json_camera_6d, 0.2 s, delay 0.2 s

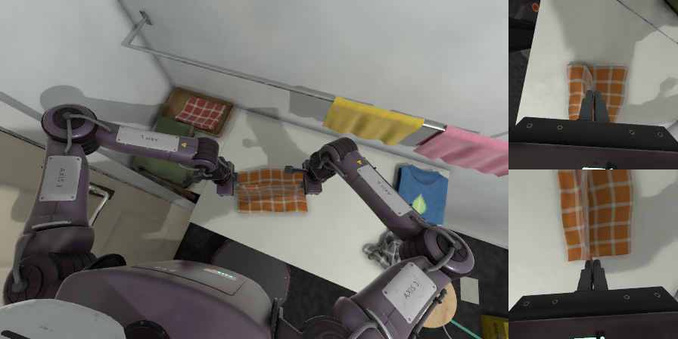R 186 57 853, -6 32 94, -1 -95 32, 2. L -78 62 862, 19 32 93, -1 -95 32, 2. Base. Camera 988, -9 -32 -94
{"right": {"position": [0.186, 0.057, 0.853], "rotation": [-0.998, -0.014, -0.058, -0.005, -0.947, 0.322], "gripper": 0.002}, "left": {"position": [-0.078, 0.062, 0.862], "rotation": [-0.982, 0.072, 0.175, -0.011, -0.946, 0.323], "gripper": 0.002}, "base": [0.000, 0.000, 0.000]}

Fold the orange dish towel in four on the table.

{"right": {"position": [0.185, 0.099, 0.817], "rotation": [-0.998, -0.009, -0.064, -0.009, -0.962, 0.274], "gripper": 0.000}, "left": {"position": [-0.079, 0.109, 0.828], "rotation": [-0.983, 0.066, 0.172, -0.017, -0.962, 0.273], "gripper": 0.000}, "base": [0.000, 0.000, 0.000]}
